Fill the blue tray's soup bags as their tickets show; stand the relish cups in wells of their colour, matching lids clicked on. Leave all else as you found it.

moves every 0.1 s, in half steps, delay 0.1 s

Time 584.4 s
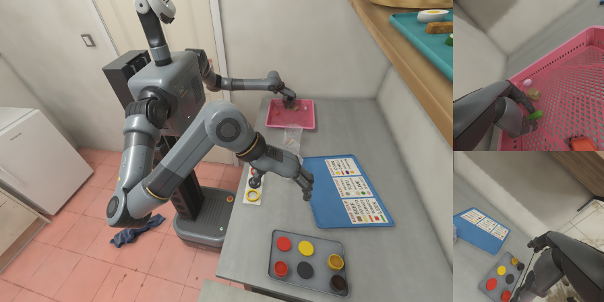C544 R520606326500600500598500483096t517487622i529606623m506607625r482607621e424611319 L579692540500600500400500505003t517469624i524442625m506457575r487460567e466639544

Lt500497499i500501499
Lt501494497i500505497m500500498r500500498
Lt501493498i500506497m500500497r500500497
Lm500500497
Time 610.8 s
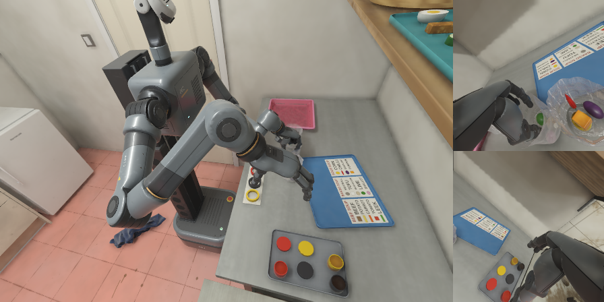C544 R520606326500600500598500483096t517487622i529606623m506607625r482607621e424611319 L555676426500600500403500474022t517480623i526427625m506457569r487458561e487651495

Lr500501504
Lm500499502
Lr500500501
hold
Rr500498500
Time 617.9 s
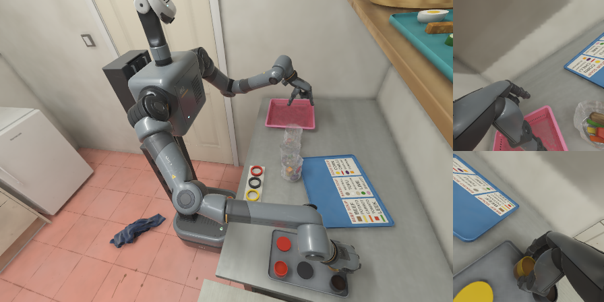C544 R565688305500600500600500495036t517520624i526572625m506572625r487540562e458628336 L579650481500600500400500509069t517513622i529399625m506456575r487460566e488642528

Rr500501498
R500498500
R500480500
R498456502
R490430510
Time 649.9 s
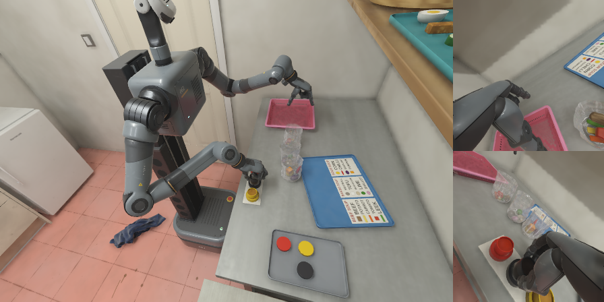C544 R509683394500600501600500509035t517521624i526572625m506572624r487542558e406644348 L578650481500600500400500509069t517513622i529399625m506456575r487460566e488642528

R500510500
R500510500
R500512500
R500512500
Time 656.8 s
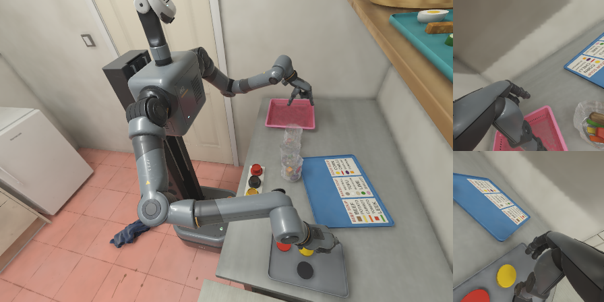C544 R548676315500600500600500508061t517508624i527585625m506585624r487540566e436625327 L578650481500600500400500509069t517513622i529399625m506456575r487460566e488642528

R491550519
R491550515
R494546509
R497534504498500500500
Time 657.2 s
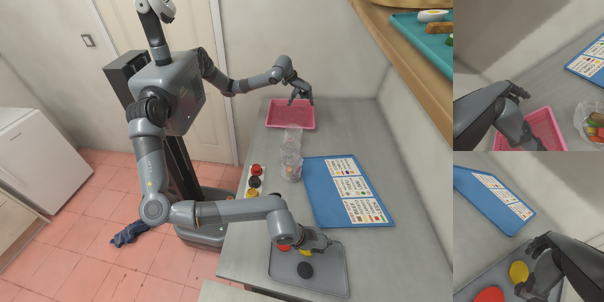C544 R546686319500600500600500509061t517508624i527585625m506585624r487540566e435629330 L578650481500600500400500509069t517513622i529399625m506456575r487460566e488642528

R500518502
R500508502
hold
hold
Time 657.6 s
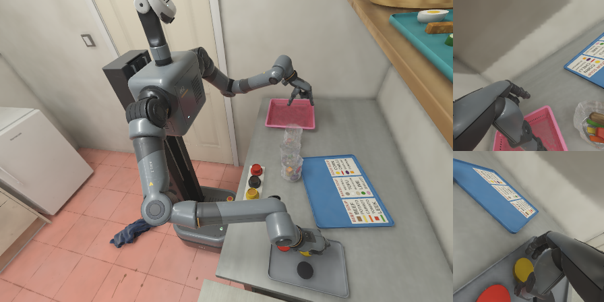C544 R546690319500600499600500509061t517508624i527585625m506585624r487540566e435631331 L578650481500600500400500509069t517513622i529399625m506456575r487460566e488642528

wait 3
R500502500
R500506500
R500508500
R500506500
R500506500
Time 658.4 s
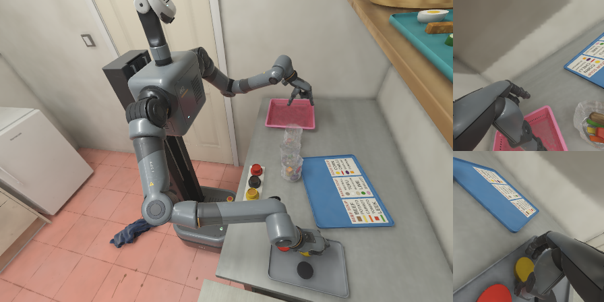C544 R546691319500600499600500509061t517508624i527585625m506585624r487540566e435631331 L578650481500600500400500509069t517513622i529399625m506456575r487460566e488642528

R498506500
R498506500
R498508500
R500500500
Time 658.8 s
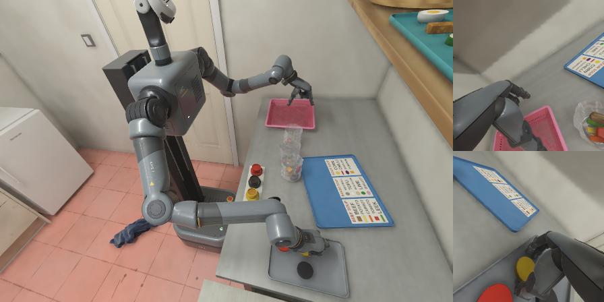C544 R546692319500600499600500509061t517508624i527585625m506585624r487540566e436631331 L578650481500600500400500509069t517513622i529399625m506456575r487460566e488642528

hold
hold
hold
hold
hold
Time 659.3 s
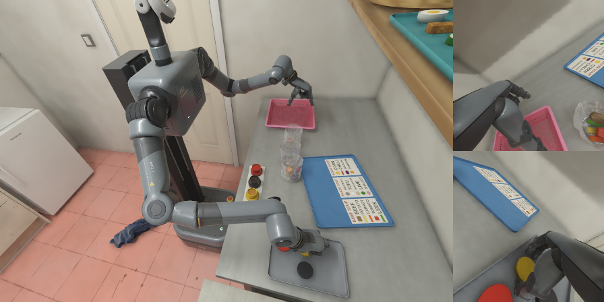C544 R546692319500600499600500509061t517508624i527585625m506585624r487540566e436631331 L578650481500600500400500509069t517513622i529399625m506456575r487460566e488642528

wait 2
Rt500504500i500496500m500496500
Rt500510500i499490500m500490500
Rt500511500i499489500m500488500
Rt500511500i499490500m500490500
Rt500499500m500501500
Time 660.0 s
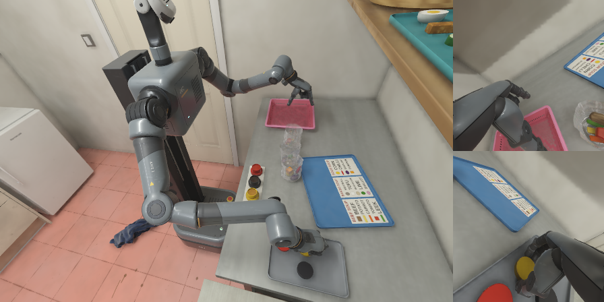C544 R546692319500600499600500508050t517513624i526579625m506579624r487540566e436631331 L578650481500600500400500509069t517513622i529399625m506456575r487460566e488642528

Rt500502499i500499499m500499499
Rt501507499i500498499m500497499r500500498
Rt501509499r500500497
Rt501509500i500496500m500496500
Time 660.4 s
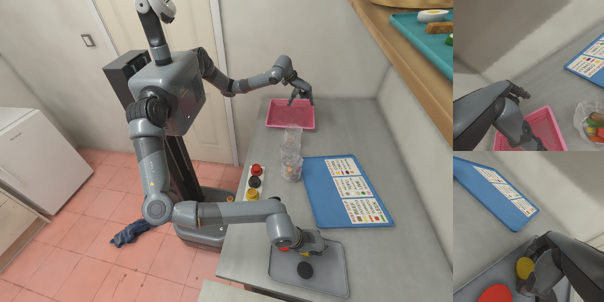C544 R546692319500600499600500509045t516514623i526575624m506576624r487540566e436631331 L578650481500600500400500509069t517513622i529399625m506456575r487460566e488642528

Rt501509499m500496499r500500497
Rr500500497
hold
Rr500500497
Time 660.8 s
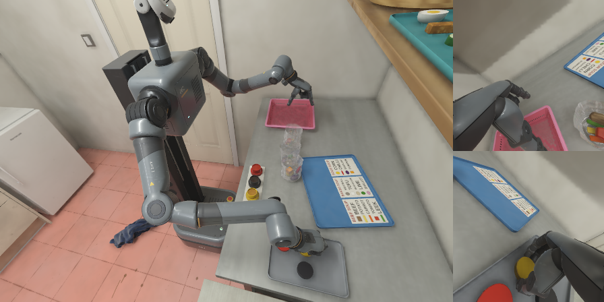C544 R546692319500600499600500509044t517515624i526575625m506576624r487540562e436631331 L578650481500600500400500509069t517513622i529399625m506456575r487460566e488642528

hold
hold
R500480500r500501498
R498456502
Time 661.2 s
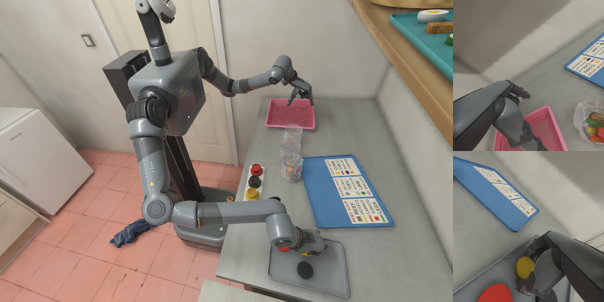C544 R546692319500600499600500509044t517515623i526575625m506576624r487540559e435631331 L578650481500600500400500509069t517513622i529399625m506456575r487460566e488642528

R490432510
R479424527t500508499r500501499
R460440554500494500500
R441468581502486500500
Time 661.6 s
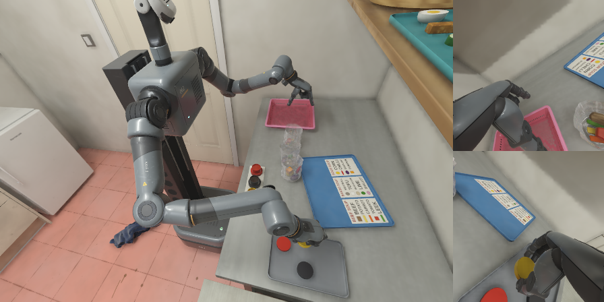C544 R544679322500600499600500509044t517515623i526575625m506576624r487541557e431628328 L579650481500600500400500509069t517513622i529399625m506456575r487460566e488642528

R433488594502484500500
R432494596500486500500
R432500596500486502500
R432500596502486502500
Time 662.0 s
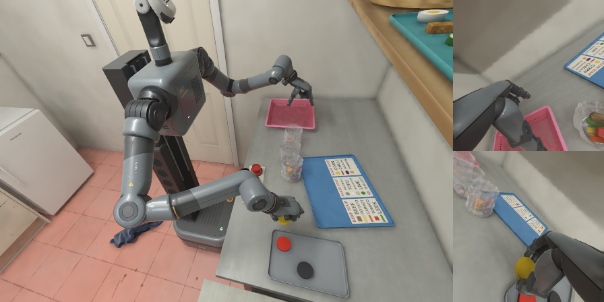C544 R529674343501600499598499520044t516515623i526575625m506576624r487542557e418627328 L578650481500600500400500509069t517513622i529399625m506456575r487460566e488642528

R432500596502488500500
R435498594502488500500
R440498585502488500500
R448500574502490500500
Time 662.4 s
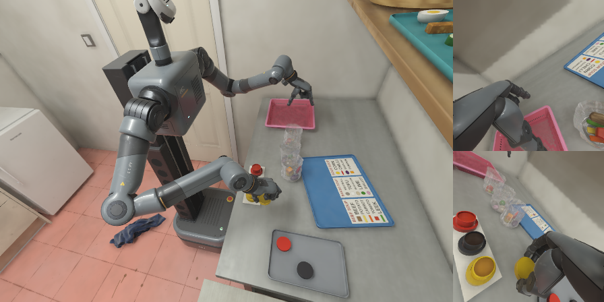C544 R514674364501600500596499529044t516515623i526575625m506576624r487542557e406627331 L578650481500600500400500509069t517513622i529399625m506456575r487460566e488642528

R462500554500492502500
R476500534500494502500
R489500516
R497500506
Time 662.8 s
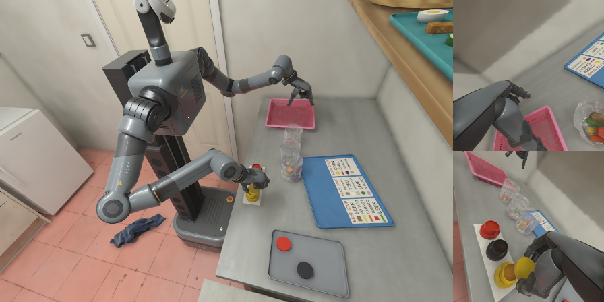C544 R507674374500600500594500534044t516515623i526575625m506576624r487542557e401628334 L578650481500600500400500509069t517513622i529399625m506456575r487460566e488642528

hold
R500500500
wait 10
R495516507
R489534514
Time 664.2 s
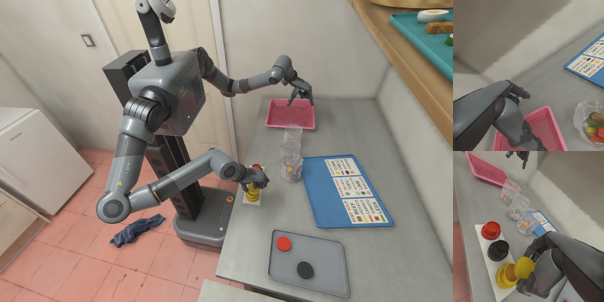C544 R507674374500600500594500534044t516515623i526575625m506576624r487542557e401628334 L578650481500600500400500509069t517513622i529399625m506456575r487460566e488642528

R490538512t502508499m500495499r500501499
R492532509
R497518506
hold
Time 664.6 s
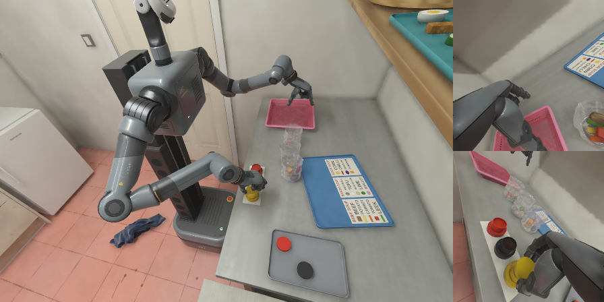C544 R505681377500600500594500534044t517515623i526575625m506575624r486543556e399630337 L578650481500600500400500509069t517513622i529399625m506456575r487460566e488642528

hold
R500500500
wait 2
Rt499508499
R500504498
R500508498
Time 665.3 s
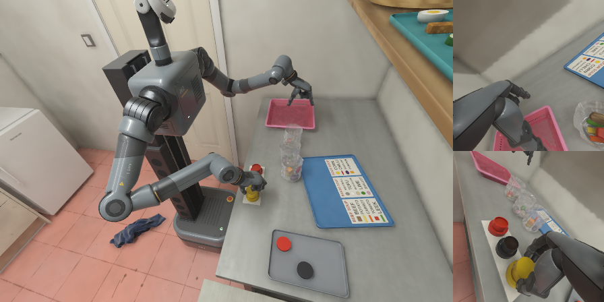C544 R505682377500600500594500534044t517515623i526575625m506575624r486543556e399631337 L578650481500600500400500509069t517513622i529399625m506456575r487460566e488642528

R500508500
R500508500
R500508500
R500508500
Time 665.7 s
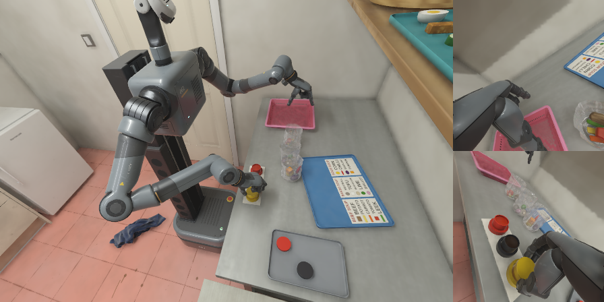C544 R505684377500600500594500534044t516515623i526575625m506575624r486543556e399631338 L578650481500600500400500509069t517513622i529399625m506456575r487460566e488642528

R500510500
R500500500
hold
Rt502509500
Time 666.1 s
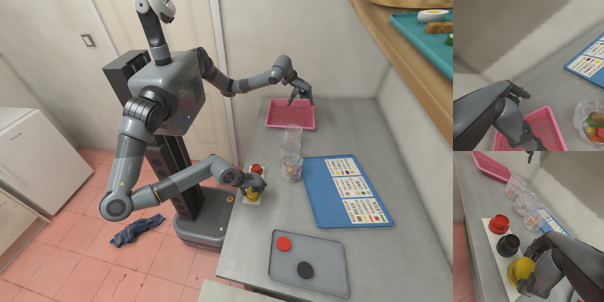C544 R505684377500600500594500534044t516515623i526575625m506575624r486543556e399631338 L578650481500600500400500509069t517513622i529399625m506456575r487460566e488642528

hold
hold
hold
hold
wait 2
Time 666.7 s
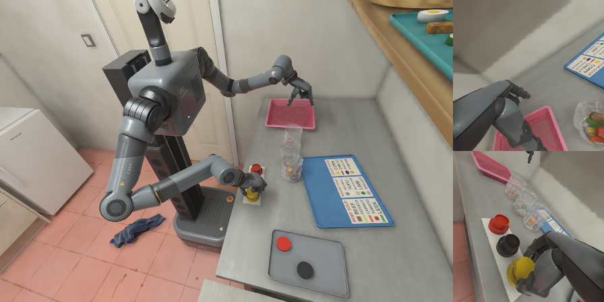C544 R505684377500600500594500534044t517515624i526575625m506575624r486543556e399631338 L578650481500600500400500509069t517513622i529399625m506456575r487460566e488642528

hold
Rt500504500i500498500m500498500
Rt500499500i500499500m500499500
Ri500501500m500501500
Rt500499500i500502500m500502500
Rt500498500i500503500m500503500
Rt500497500i500503500m500503500
Rt500496500i501507500m500505500r500498504
Rt500498500i501505500r500497506
Rm500503500r500498508
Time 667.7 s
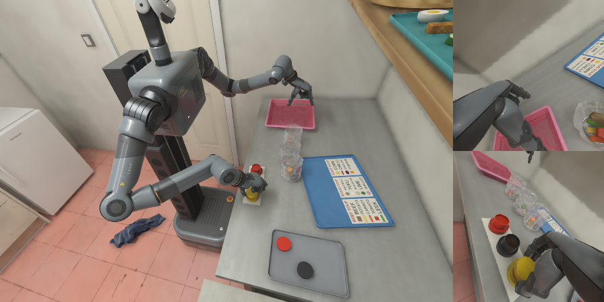C544 R505684377500600500594500534053t517511624i527580625m506580625r486542557e399631338 L578650481500600500400500509069t517513622i529399625m506456575r487460566e488642528

Rt500501500
R500490500m500501500r500500504
R504472501r500500503
R515468505503500494500
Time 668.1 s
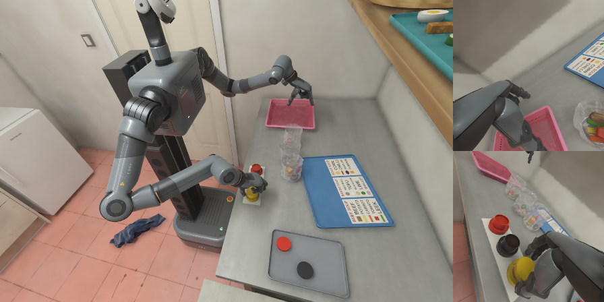C544 R505684377500600500594500534056t517510624i527583625m506583625r487540565e399631338 L578650481500600500400500509069t517513622i529399625m506456575r487460566e488642528

R535478510505500485500
R540494513505500483500
R531504509504500489500
R517510505503500492500
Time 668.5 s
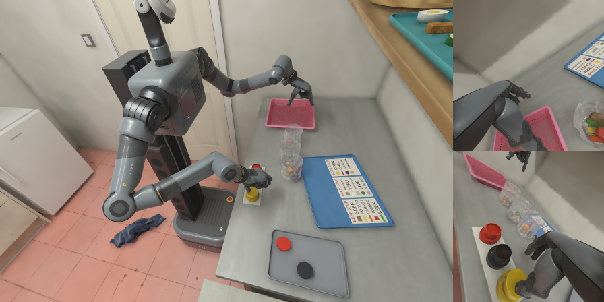C544 R511679379508600503594491534056t517511624i527583625m506583625r487540567e401633338 L578650481500600500400500509069t517513622i529399625m506456575r487460566e488642528

R508510503
R500510502
R498514500
R498518498
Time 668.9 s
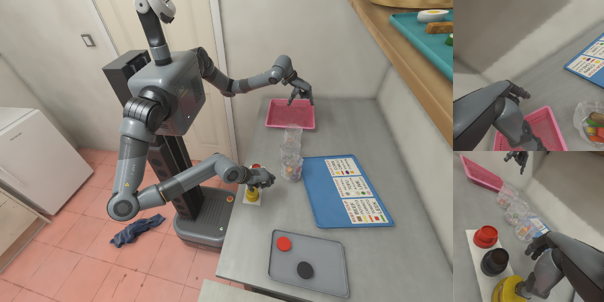C544 R514680380512599504593488534057t516510624i527583625m506583625r487540567e402635340 L578650481500600500400500509069t517513622i529399625m506456575r487460566e488642528

R500522498t501501500
R498526498
R498528498t502502500
R498528498
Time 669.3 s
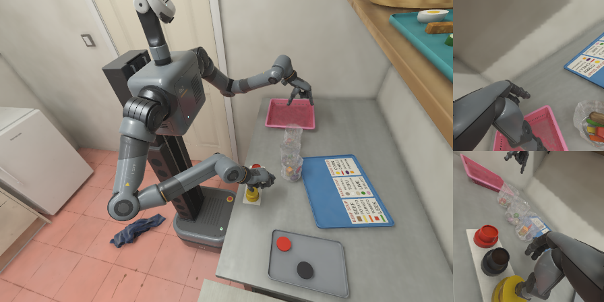C544 R514680380511599504593488534057t516509623i527583625m506583625r487540567e402635340 L578650481500600500400500509069t517513622i529399625m506456575r487460566e488642528

R498528498
hold
hold
Rt503503501
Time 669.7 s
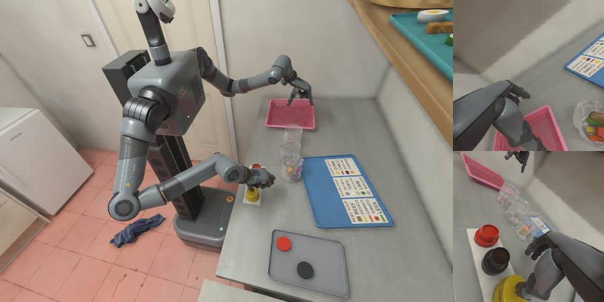C544 R514681380510599503593489534057t516510623i527583625m506583625r487540567e403635340 L578650481500600500400500509069t517513622i529399625m506456575r487460566e488642528

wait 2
R502492490502500498500
R508462475502502500500t503500501i500503500m500503500
R524458441500508498500t501497501
R530478408500514502500t499496500m500502500
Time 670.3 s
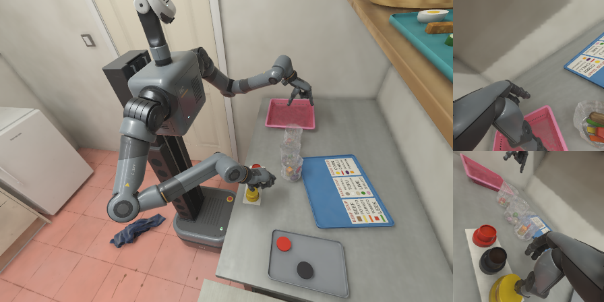C544 R515677377509600504594490533055t518512624i527583625m506584625r487540567e404633337 L579650481500600500400500509069t517513622i529399625m506456575r487460566e488642528

R535494390500516502500t498498500
R541500383500516502500
R541504383499516504500
R540502385499518504500
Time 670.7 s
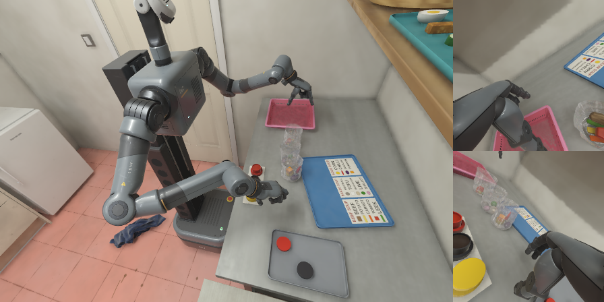C544 R521675359508600503597492524060t517508624i527585625m506585624r487540567e408628331 L578650481500600500400500509069t517513622i529399625m506456575r487460566e488642528

R540502385499518504500
R538502385499516504500
R538502385497516504500
R540502387497516504500
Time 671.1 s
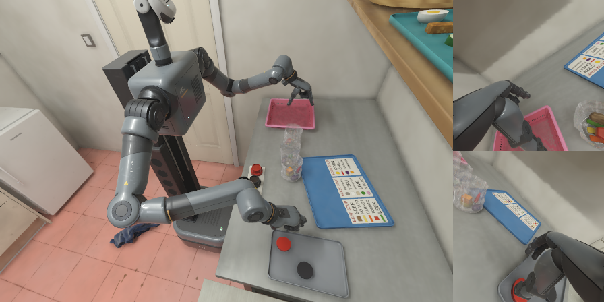C544 R531676330504600502599496511061t517508624i527586625m506585624r487540567e416624327 L578650481500600500400500509069t517513622i529399625m506456575r487460566e488642528

R539502391499516506500
R536502399499514504500
R526502421498510502500
R517502448498508502500
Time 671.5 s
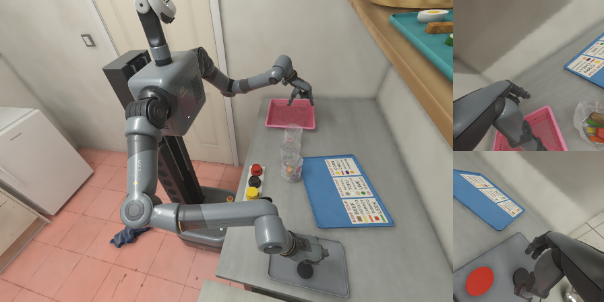C544 R539676306501600501600499499061t517508624i527586625m506585624r487540567e428622325 L579650481500600500400500509069t517513622i529399625m506456575r487460566e488642528

R508502475
R501500492
hold
hold
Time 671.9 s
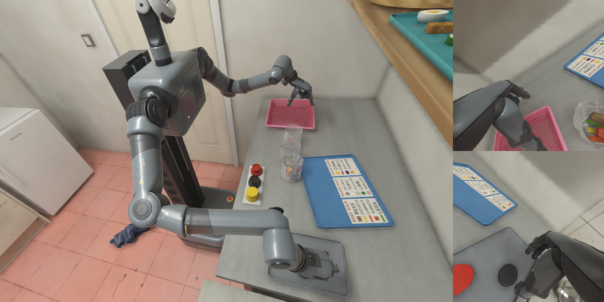C544 R541676299500600501600500495061t517508624i527586625m506585624r487540567e433622324 L578650481500600500400500509069t517513622i529399625m506456575r487460566e488642528

hold
hold
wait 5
R499522508
R497546516
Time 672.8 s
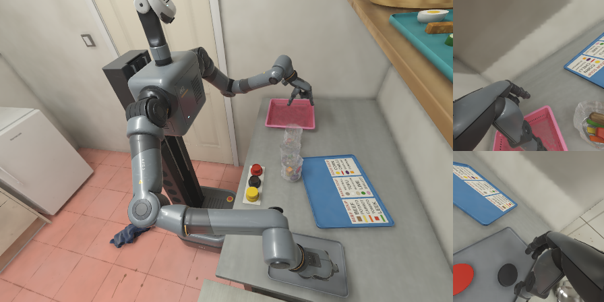C544 R541676299500600500600500496061t517508624i527586625m506585624r487540567e432622324 L578650481500600500400500509069t517513622i529399625m506456575r487460566e488642528

R497556518
R498552514498500500500
R499546508
R498538502
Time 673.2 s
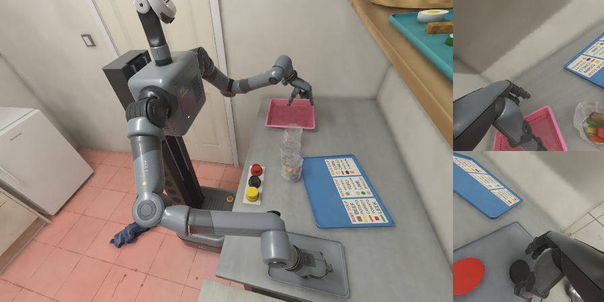C544 R541688302500600500600500496061t517508624i527586625m506585624r487540567e432626327 L578650481500600500400500509069t517513622i529399625m506456575r487460566e488642528

R500520500
hold
hold
Ri500498500m500497500
Rt500506500i499493500m500492500
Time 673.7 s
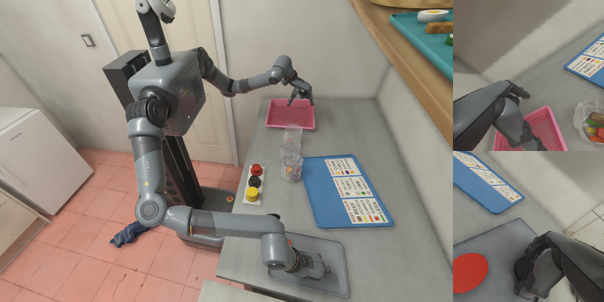C544 R541692302500600500600500496061t517508624i527586625m506585624r487540567e433628328 L578650481500600500400500509069t517513622i529399625m506456575r487460566e488642528

Rt500510500i499489500m500488500
Rt500510500i499489500m500489500
R500502500t500510500i500495500m500495500
Rt500500499i500499499m500500499
